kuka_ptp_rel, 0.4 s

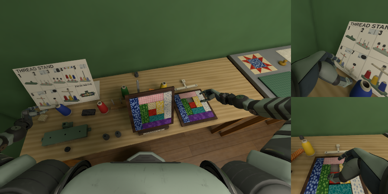R joints 114 55 -1 88 -33 -12 -14, 502 -359 137, 6 71 -70, 97 -22 -14, 33, tips 13 7 105, 13 70 106, 5 36 62, -8 34 55. L joints 125 70 -31 85 -43 25 14, 415 627 140, 76 -24 -61, -30 -95 1, 40, tips 13 -3 105, 13 -75 105, 6 -36 62, -8 -34 55. Torso joints 811. Base. Head 0 58. Camera 122 1 750, 53 0 -85, 0 -100 0

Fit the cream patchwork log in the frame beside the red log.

R: PTP_REL {A1 14.23, A2 8.01, A3 -6.15, A4 13.47, A5 2.60, A6 13.72, A7 0.56}
L: PTP_REL {A1 -14.36, A2 0.68, A3 15.20, A4 -13.60, A5 18.81, A6 -7.39, A7 6.45}
L: GRIP(39.8)
